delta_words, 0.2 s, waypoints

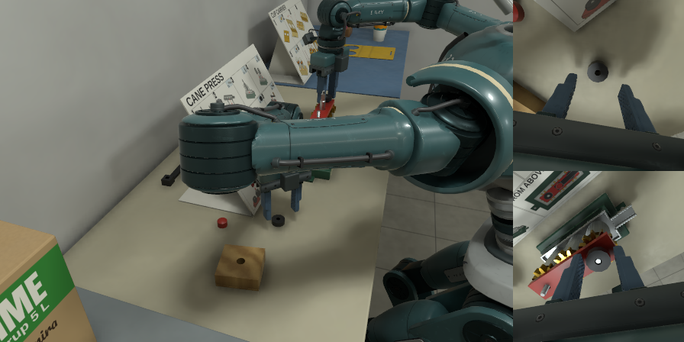R 178 404 979, 0 100 0, 67 0 74, 39. L 42 522 653, 1 100 0, 92 0 40, 55. Base. Camera 570, -1 55 84, 100 2 0

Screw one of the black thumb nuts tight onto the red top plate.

R ccw 18 close 22 L right 0 B500500500
